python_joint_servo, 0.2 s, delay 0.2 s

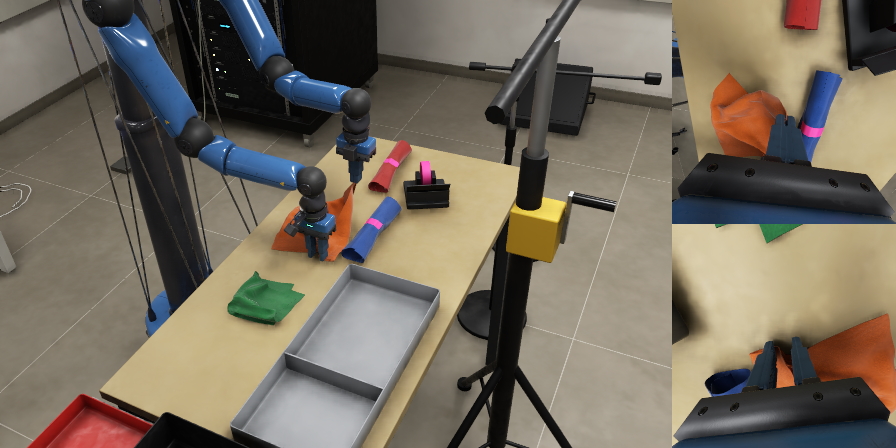R joints -6 19 64 0 -83 -83, 544 -164 17, 0 0 -100, -100 1 0, 24. L joints -20 28 72 1 -103 -71, 562 39 136, -5 0 -100, 100 -1 -5, 2. Torso joints 840. Base. Camera 1289 -1346 1165, -40 69 -60, 89 46 -6
right.servo_j([-0.113, 0.337, 1.120, -0.004, -1.457, -1.449])
right.gripper.move(0.024)
left.servo_j([-0.345, 0.493, 1.250, 0.015, -1.789, -1.231])
left.gripper.move(0.002)
torso.move(0.840)
base.move(0.000, 0.000, 0.000)

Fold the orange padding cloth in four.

right.servo_j([-0.066, 0.334, 1.124, 0.084, -1.455, -1.506])
right.gripper.move(0.017)
left.servo_j([-0.346, 0.494, 1.249, 0.015, -1.790, -1.230])
left.gripper.move(0.000)
